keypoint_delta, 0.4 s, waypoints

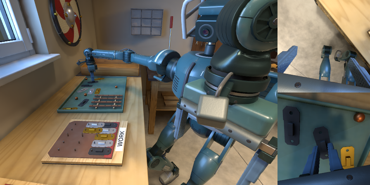R -364 416 1030, 0 100 0, -42 0 91, 19. L 125 205 168, 0 100 0, -58 0 82, 110. Base. Camera 455, 1 46 89, 100 -2 0

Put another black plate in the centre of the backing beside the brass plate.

R500515500 B500500500
